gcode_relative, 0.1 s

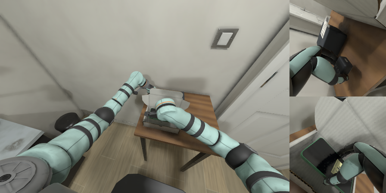R 483 38 877, 0 0 -100, 100 3 0, 65, tips 13 2 105, 17 79 106, 3 79 105. L 659 131 847, 34 2 -94, -5 100 0, 30, tips 13 -17 104, 17 -59 105, 3 -59 105. Base. Camera 154 26 1352, 67 23 -71, 28 -96 -4

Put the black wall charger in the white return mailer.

T1 G91 G1 X0.0 Y0.0 Z0.0 A0.0 B0.0 C0.0 S50.2
T2 G91 G1 X-0.1 Y-0.4 Z0.2 A0.0 B0.0 C0.0 S14.8
